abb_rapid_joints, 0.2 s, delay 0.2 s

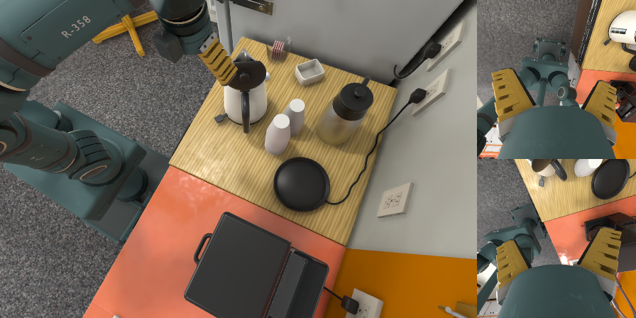R joints 27 -11 1 81 -17 100 -25, 309 -462 449, 3 1 -100, -9 -100 -2, 87. L joints -48 24 3 61 -15 111 47, 390 -53 505, 0 0 -100, 0 -100 0, 87. Torso joints 119. Camera 87 -686 814, 25 19 -95, 48 -87 -5
T_ROB_R: MoveAbsJ [26.6,-11.1,1.0,81.0,-16.7,99.7,-25.3], vmax, fine, tool0;
T_ROB_R: g_MoveTo 87.0;
T_ROB_L: MoveAbsJ [-48.1,23.7,2.8,60.6,-14.6,111.0,47.4], vmax, fine, tool0;
T_ROB_L: g_MoveTo 87.0;
Set_torso [118.6];

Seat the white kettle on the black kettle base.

T_ROB_R: MoveAbsJ [29.0,-15.0,-1.1,98.1,-13.4,81.2,-11.4], vmax, fine, tool0;
T_ROB_R: g_MoveTo 40.2;
